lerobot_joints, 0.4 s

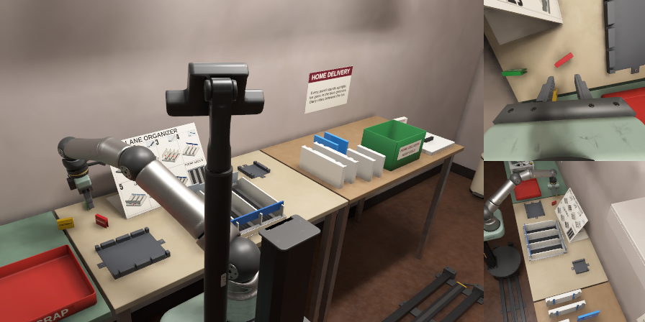R joints -25 55 -14 53 4 77 113, 684 184 115, -2 -15 -99, -99 14 0, 40. Torso joints 512. Base. Camera -597 528 917, 69 -57 -45, -61 -79 5
{"j1.pos": -24.9, "j2.pos": 54.6, "j3.pos": -14.5, "j4.pos": 53.2, "j5.pos": 3.7, "j6.pos": 76.8, "j7.pos": 113.0, "grip.pos": 36, "t1.pos": 511.8, "forward.pos": 0.0, "left.pos": 0.0, "turn_left.pos": 0.0}

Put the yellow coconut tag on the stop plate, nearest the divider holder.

{"j1.pos": -21.1, "j2.pos": 61.1, "j3.pos": -9.0, "j4.pos": 40.9, "j5.pos": 13.2, "j6.pos": 75.9, "j7.pos": 116.9, "grip.pos": 36, "t1.pos": 511.8, "forward.pos": 0.0, "left.pos": -0.1, "turn_left.pos": 0.0}
